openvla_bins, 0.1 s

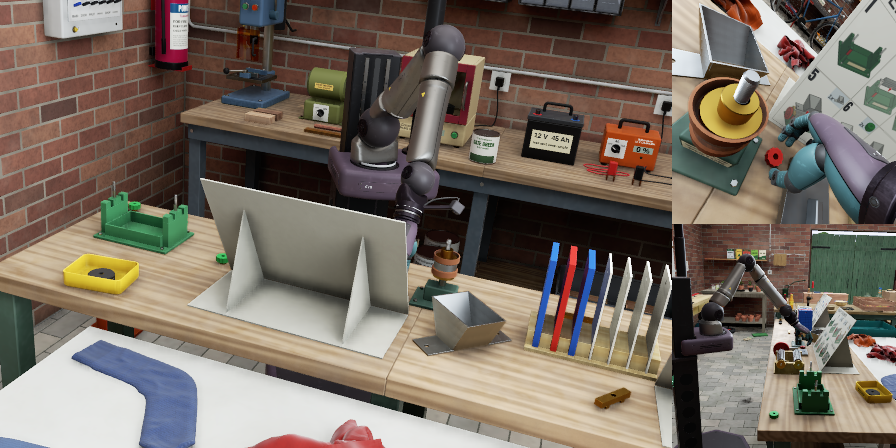R 138 129 1599, -9 92 37, -36 32 -88, 43, tips 15 17 124, 24 76 125, 6 76 125, -10 40 66, -21 39 59. Base. Camera 733, 9 -93 -37

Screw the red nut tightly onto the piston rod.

127 131 129 128 128 128 115 128 128 128 128 128 128 128 128 128 128 128 128 128 128 128 128 128 128
